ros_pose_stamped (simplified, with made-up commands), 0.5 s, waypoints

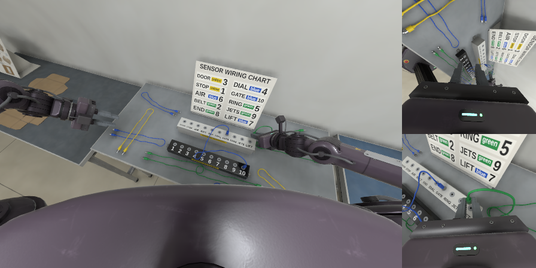R 441 -263 137, 61 31 -73, 35 -93 -10, 12. L 445 365 249, 22 -65 -73, 55 -53 65, 28. Base. Head 0 60. Camera 120 1 708, 50 0 -87, 0 -100 0
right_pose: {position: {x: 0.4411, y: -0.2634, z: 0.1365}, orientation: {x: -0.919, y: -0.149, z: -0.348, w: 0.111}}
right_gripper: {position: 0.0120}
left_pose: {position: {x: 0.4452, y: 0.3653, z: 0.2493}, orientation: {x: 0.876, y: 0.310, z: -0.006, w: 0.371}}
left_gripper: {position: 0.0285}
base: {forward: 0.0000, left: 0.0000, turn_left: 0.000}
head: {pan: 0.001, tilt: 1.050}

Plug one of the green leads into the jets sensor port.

right_pose: {position: {x: 0.4452, y: -0.2237, z: 0.1196}, orientation: {x: -0.893, y: -0.238, z: -0.370, w: 0.097}}
right_gripper: {position: 0.0001}
left_pose: {position: {x: 0.4453, y: 0.3656, z: 0.2491}, orientation: {x: 0.876, y: 0.310, z: -0.006, w: 0.370}}
base: {forward: -0.0001, left: 0.0000, turn_left: 0.000}
head: {pan: -0.001, tilt: 1.050}
